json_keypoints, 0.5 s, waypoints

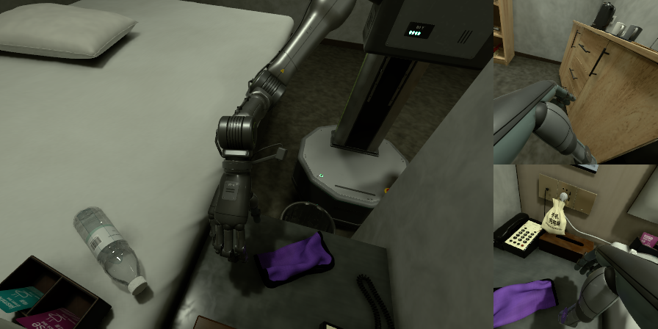R 771 -383 124, 6 29 -95, 100 -8 3, 89, tips 18 1 149, 25 109 149, 5 107 149, -15 107 144, -33 113 127. L 471 459 117, 81 -7 -59, -1 -100 9, 114, tips 18 13 147, 25 -124 148, 5 -124 149, -15 -125 145, -33 -123 122. Camera 1041 -340 670, -66 -15 -74, -27 96 5
{"right": {"points": [764.7, -417.9, 238.5, 717.1, -378.5, 122.1, 825.8, -387.0, 125.8], "thumb": [18.0, 1.2, 148.7], "index": [24.6, 108.8, 149.5], "middle": [4.9, 107.4, 149.2], "ring": [-14.6, 106.7, 144.4], "little": [-33.1, 113.1, 127.1]}, "left": {"points": [374.6, 467.2, 187.4, 470.5, 392.4, 123.3, 472.3, 526.0, 110.6], "thumb": [17.9, 12.6, 147.0], "index": [25.1, -124.1, 148.4], "middle": [4.8, -124.5, 149.1], "ring": [-14.9, -125.3, 144.7], "little": [-33.4, -123.0, 122.4]}}

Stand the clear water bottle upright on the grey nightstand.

{"right": {"points": [792.7, -499.7, 317.9, 769.5, -482.4, 192.3, 859.2, -506.3, 207.7], "thumb": [18.0, 7.9, 148.2], "index": [24.6, 102.0, 149.5], "middle": [4.9, 100.7, 149.2], "ring": [-14.6, 101.0, 144.4], "little": [-33.2, 104.2, 129.5]}, "left": {"points": [374.5, 467.3, 187.3, 470.4, 392.5, 123.3, 472.2, 526.1, 110.5]}}
